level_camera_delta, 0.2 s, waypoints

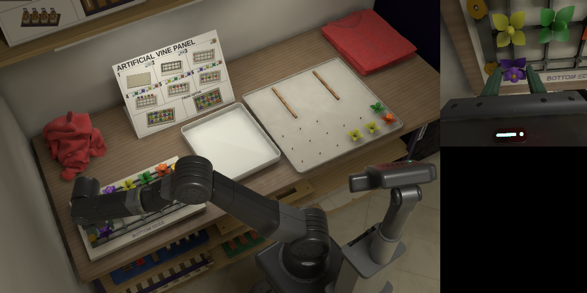R -456 1452 799, 0 100 0, 89 0 45, 44. Base. Camera 1520, -4 79 61, 100 5 0

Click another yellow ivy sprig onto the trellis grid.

R500480501 B500500500
